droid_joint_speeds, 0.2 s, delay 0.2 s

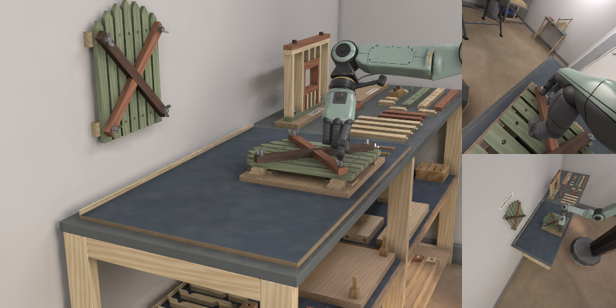R joints 25 23 67 37 -97 -99, 580 -100 90, 1 0 -100, 23 97 1, 41, tips 20 16 141, 19 100 142, 8 53 89, -13 48 79. Torso joints 837. Base. Camera 726 1496 580, 9 -95 -29, -100 -8 -2

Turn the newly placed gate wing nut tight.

[-0.20, 0.08, -0.11, -0.05, -0.05, -0.18, 0.66, 0.000, 0.000, 0.000, 0.000, 0.000, 0.000, 0.000, 0.000, 0.000, 0.000, 0.000, 0.000, 0.000, 0.000, 0.000, 0.00]
